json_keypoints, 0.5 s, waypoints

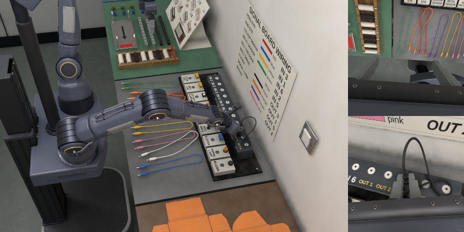R 751 -128 90, 68 23 -70, 33 -94 1, 11. L 428 292 388, 0 0 -100, 0 -100 0, 110. Base. Camera 213 -1123 1328, 16 66 -73, 98 -21 3
{"right": {"points": [670.0, -155.8, 174.3, 746.1, -113.5, 90.3, 756.2, -142.4, 90.5]}, "left": {"points": [428.3, 292.2, 507.6, 428.2, 227.1, 387.7, 428.2, 357.1, 387.6]}, "base": [0.0, 0.0, 0.000]}

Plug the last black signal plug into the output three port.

{"right": {"points": [671.7, -156.2, 174.1, 748.6, -119.1, 89.2, 755.3, -138.3, 89.3]}, "left": {"points": [429.9, 292.2, 507.0, 429.8, 227.1, 387.1, 429.8, 357.1, 387.0]}, "base": [-0.1, -0.1, 0.000]}
